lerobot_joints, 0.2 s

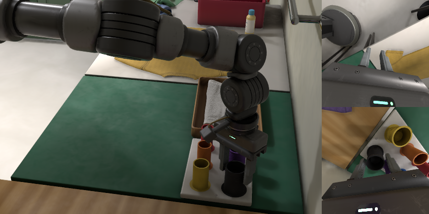R joints 98 54 -127 60 -66 19 83, 531 -611 65, 0 0 -100, -26 97 0, 57. L joints 114 32 -116 118 -70 13 93, 470 230 182, 0 0 -100, 98 17 0, 27. Torso joints 685. Camera 28 -1213 716, 39 75 -53, 88 -47 -1
{"right_j1.pos": 98.4, "right_j2.pos": 54.4, "right_j3.pos": -126.9, "right_j4.pos": 59.6, "right_j5.pos": -65.9, "right_j6.pos": 19.0, "right_j7.pos": 82.6, "right_grip.pos": 52, "left_j1.pos": 114.5, "left_j2.pos": 32.2, "left_j3.pos": -115.6, "left_j4.pos": 117.9, "left_j5.pos": -70.1, "left_j6.pos": 12.7, "left_j7.pos": 93.3, "left_grip.pos": 25, "t1.pos": 685.2}

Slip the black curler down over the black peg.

{"right_j1.pos": 100.1, "right_j2.pos": 54.9, "right_j3.pos": -126.8, "right_j4.pos": 60.5, "right_j5.pos": -67.5, "right_j6.pos": 18.7, "right_j7.pos": 82.4, "right_grip.pos": 52, "left_j1.pos": 114.5, "left_j2.pos": 32.2, "left_j3.pos": -115.6, "left_j4.pos": 117.9, "left_j5.pos": -70.1, "left_j6.pos": 12.7, "left_j7.pos": 93.3, "left_grip.pos": 25, "t1.pos": 685.4}
